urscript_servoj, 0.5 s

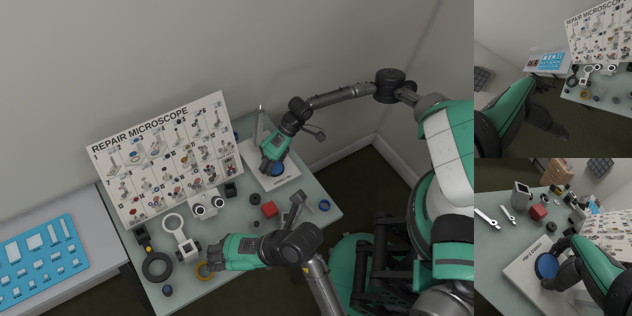R joints 61 53 -53 104 80 -61 -20, 533 -145 33, 2 1 -100, 51 86 1, 55, tips 15 8 124, 23 78 125, 6 78 125, -10 42 56, -22 42 51. L joints 104 61 -53 101 75 -98 33, 540 296 341, 0 0 -100, -100 0 0, 96, tips 15 12 123, 21 -106 124, 4 -106 125, -13 -107 122, -28 -104 102. Torso joints 178. Base. Camera 486 607 1229, 12 -53 -84, -97 -25 2
servoj([1.0642, 0.9294, -0.9242, 1.8194, 1.3913, -1.0728, -0.3552]) # right
rq_move(109) # right
set_thumb([0.015, 0.008, 0.124]) # right
set_index([0.023, 0.078, 0.125]) # right
set_middle([0.006, 0.078, 0.125]) # right
set_ring([-0.010, 0.042, 0.056]) # right
set_little([-0.022, 0.042, 0.051]) # right
servoj([1.8078, 1.0724, -0.9183, 1.7677, 1.3116, -1.7135, 0.5829]) # left
rq_move(0) # left
set_thumb([0.015, 0.012, 0.123]) # left
set_index([0.021, -0.106, 0.124]) # left
set_middle([0.004, -0.106, 0.125]) # left
set_ring([-0.013, -0.107, 0.122]) # left
set_little([-0.028, -0.104, 0.102]) # left
set_torso([0.178])
set_base([0.000, 0.000, 0.0000])

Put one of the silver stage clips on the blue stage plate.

rq_move(75) # right
set_thumb([0.015, 0.006, 0.124]) # right
set_index([0.023, 0.088, 0.125]) # right
set_middle([0.006, 0.088, 0.125]) # right
set_ring([-0.010, 0.041, 0.065]) # right
set_little([-0.022, 0.039, 0.057]) # right
